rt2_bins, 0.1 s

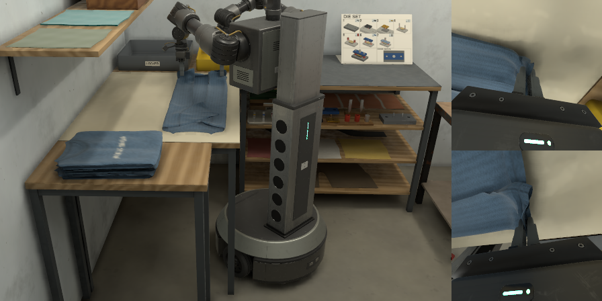R 464 -89 54, -8 7 -99, 71 -70 -11, 5. L 611 59 54, -6 6 -100, 71 -70 -9, 6. Base. Camera -1279 1519 803, 65 -61 -45, -68 -73 0

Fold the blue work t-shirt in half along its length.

0 126 130 133 128 128 128 255 126 130 133 127 127 128 241 128 128 128
